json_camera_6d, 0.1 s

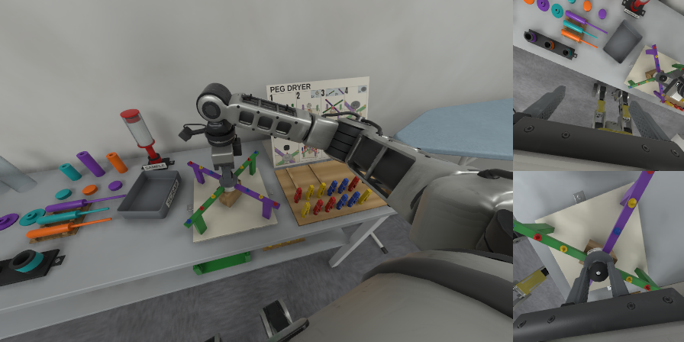R -83 10 492, 0 71 71, -15 -70 70, 31. L -371 -97 169, 0 71 71, 91 -29 29, 110. Base. Head -24 45. Camera 476, 0 -71 -71
{"right": {"position": [-0.083, 0.010, 0.492], "rotation": [-0.989, 0.107, -0.106, -0.151, -0.699, 0.699], "gripper": 0.031}, "left": {"position": [-0.371, -0.097, 0.169], "rotation": [-0.407, -0.645, 0.647, 0.913, -0.287, 0.288], "gripper": 0.110}, "base": [0.000, 0.000, 0.000], "head": [-0.419, 0.784]}

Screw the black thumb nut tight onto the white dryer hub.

{"right": {"position": [-0.083, 0.011, 0.493], "rotation": [-0.988, 0.109, -0.109, -0.154, -0.699, 0.699], "gripper": 0.046}, "left": {"position": [-0.371, -0.097, 0.169], "rotation": [-0.407, -0.645, 0.647, 0.913, -0.287, 0.288], "gripper": 0.110}, "base": [0.000, 0.000, 0.000], "head": [-0.419, 0.784]}
